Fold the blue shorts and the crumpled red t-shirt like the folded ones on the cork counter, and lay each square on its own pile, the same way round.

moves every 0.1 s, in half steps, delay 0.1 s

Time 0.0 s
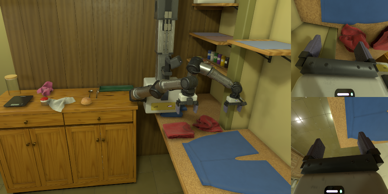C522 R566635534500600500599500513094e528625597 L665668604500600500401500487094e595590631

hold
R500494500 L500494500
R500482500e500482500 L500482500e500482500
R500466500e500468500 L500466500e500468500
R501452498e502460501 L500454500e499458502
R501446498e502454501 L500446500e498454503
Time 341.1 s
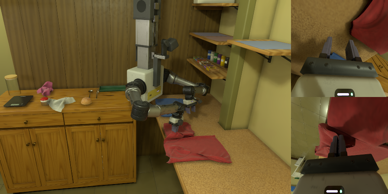C522 R559697580492599494575510565002e498635536 L599687636518598489413510452041e636664705

R499480487502466497500e484482498
R499478484502466497500e481482499
R498478482501466498500
R498478479501466498500
R500478476504466498500
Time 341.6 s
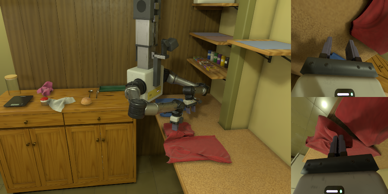C522 R558692576496600494551508586002e493632536 L599687636518598489413510452041e636664705

R502482470506466499500
R501484464506464499500
R500486458505464496500
R503488455505464496500
R504492454506466499500
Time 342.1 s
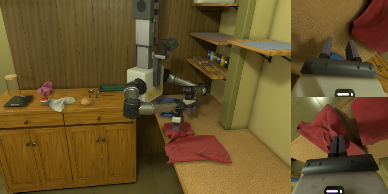C522 R559687567500600498521502598002e486631535 L599687636518598489413510452041e636664705

R505500455510468500500
R506506457514468501500
R504512456514468501500
R504516456513468502500
R505520459515470503500
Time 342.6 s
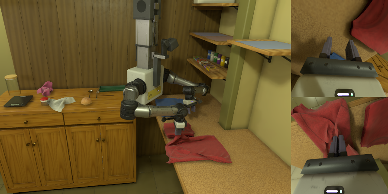C522 R560688554498600509490491599002e481633535 L599687636518598489413510452041e636664705

R505520462516470502500e510508500
R503524465513476502500e510506500
R502528467512482504500e517508500
R503532468512486504500
R504536471512486504500
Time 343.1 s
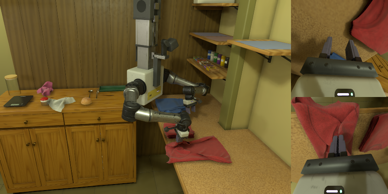C522 R561695545492597522469477592002e484635535 L599687636518598489413510452041e636664705

R504536474512486504500
R505534476514486505500
R503528482514486505500
R502520487511488505500
R500510493506492502500
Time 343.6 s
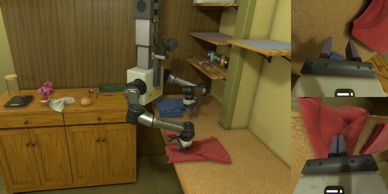C522 R562703538484593532459464584002e490640535 L599687636518598489413510452041e636664705

hold
R498500499500500500500
hold
hold
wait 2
R500504497503500502500
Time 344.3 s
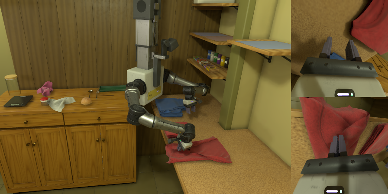C522 R562704538483593533458463583002e492641535 L599687636518598489413510452041e636664705

R500508493505500503500
R504510488505500503500
R503512485506500502500
R502512484506500502500
R501512486503500502500
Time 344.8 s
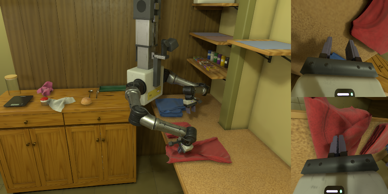C522 R563707535481591537459458581002e495643536 L599687636518598489413510452041e636664705

R501510488503500502500
R500508493505498503500
R501504496
hold
hold
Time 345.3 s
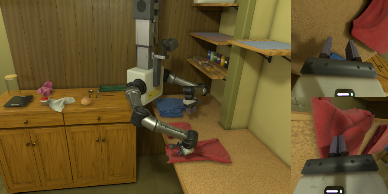C522 R563709532479589540459455579002e498645536 L599687636518598489413510452041e636664705

hold
R501498498501502498510
R501496498501502498515
R500496497500500500500
R500494497500498500524
R502494497
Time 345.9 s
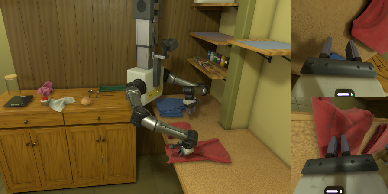C522 R563708532479589540459455579016e497645536 L599687636518598489413510452041e636664705

R503494495500500500508
R504492491494504498500
R507488487488506496503
R508484481487508498500
R512482477487508498504
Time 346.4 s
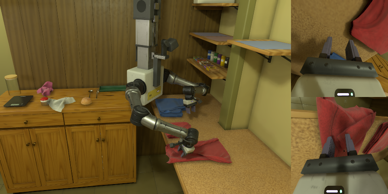C522 R564705530482592536461460583032e497643536 L599687636518598489413510452041e636664705

R514480473485506497500
R515482469486508495503e504482501
R520484462484516496500
R525484454481524496504
R530486445479528495500
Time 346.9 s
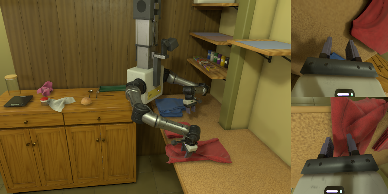C522 R569700521488596524469474591043e498639536 L599687636518598489413510452041e636664705

R533486437479528495503
R535486437479528495500
R534488438479528495504
R527490448480528493500
R521492461480526493500e516488504 Le502500501
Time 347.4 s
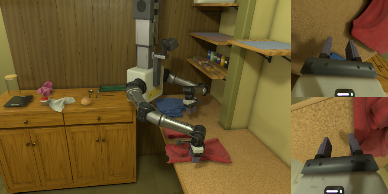C522 R578697505497600507494493600050e507638538 L599687636518598489413510452041e636664705

R512496479488516496500
R505498494496506499500
hold
hold
hold
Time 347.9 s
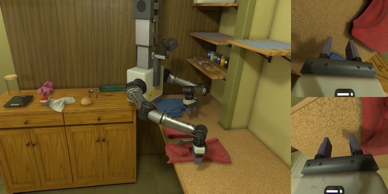C522 R580696501500600500504500600050e509637539 L599687636518598489413510452041e636664705

B501500501
B507506508
B518516521
B529526534
B537532542
R506500502 B539531543
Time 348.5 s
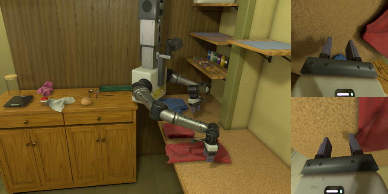C522 R605696508500600500497500600050e526637540 L613687645519598490417510445041e644664714

B534525537
B523516525
B510506511
hold
hold
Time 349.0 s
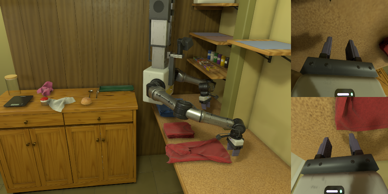C522 R639696519500600500487500599050e562637545 L634687656520598492423510437041e659664731

hold
hold
hold
hold
hold
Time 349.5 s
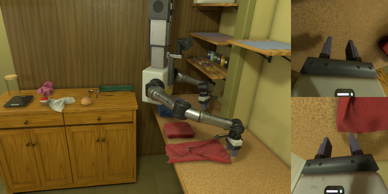C522 R637696519500600500487500599050e560637545 L632687656519598492423510438041e658664730

hold
R501516496504500501500
R500532493507500500500
R499544492509500501500
R500546490509500501497
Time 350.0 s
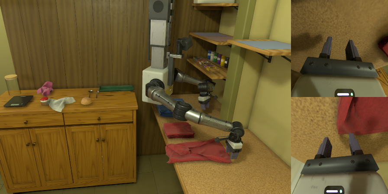C522 R637701518500600504487496599050e562639545 L632687656519598492423510438041e658664730

R501546491507500500500
R502542494507500500500
R500534497
R500524500
R498520499
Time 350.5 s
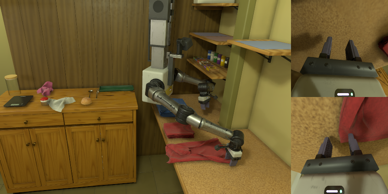C522 R637712516499599510488490599047e567647549 L633687656519598492423510438041e658664730

R500518497
R500516500
R502510501
hold
R499506502500500500496
